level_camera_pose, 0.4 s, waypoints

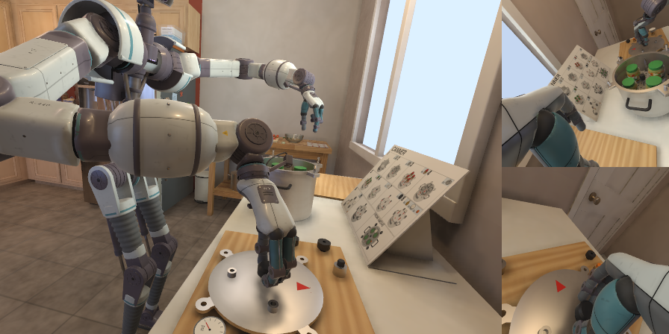R 57 294 407, -1 100 0, 32 1 -95, 32, tips 22 29 153, 34 82 154, 9 82 155. L 275 63 1115, -1 100 0, -45 0 89, 37, tips 21 -19 154, 21 -97 155, 9 -55 93. Base. Camera 1213, 2 24 97, 100 -8 0
R514574352499600500532501405032t500500500i500500500m500500500 L569516529499600500455500589037t500500500i500500500m500500500 B500500500

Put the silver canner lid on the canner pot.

R514574352499600500534501406026t500507498i500495500m500497498 L569516529500600500456500590036
